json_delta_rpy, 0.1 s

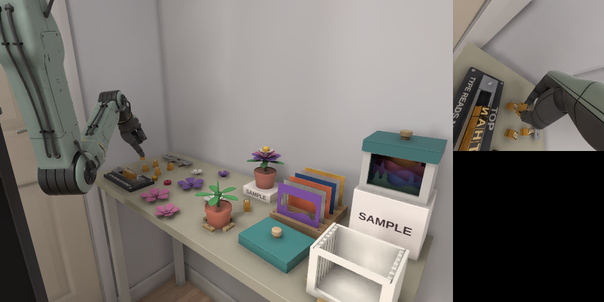R 181 494 93, 39 7 -92, -18 98 0, 4, tips 19 39 148, 21 71 150, 8 54 75, -13 51 67. Base. Camera 347 -583 419, 16 94 -30, 98 -17 -1

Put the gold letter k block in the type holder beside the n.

{"arm": {"position": {"x": -5.2, "y": -4.1, "z": -0.1}, "rotation": {"roll": 0.1, "pitch": -0.2, "yaw": -6.2}, "grip": 0.00}}
